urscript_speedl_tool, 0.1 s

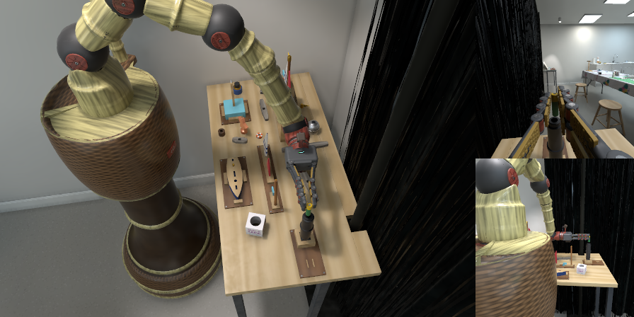R 130 874 504, 3 1 -100, -100 -1 -3, 13. Camera 1098, -6 80 60, 100 7 0

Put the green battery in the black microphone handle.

speedl(in_tool([-0.005, 0.005, 0.002, 0.00, 0.00, 0.00]), a=5)
rq_move(242)
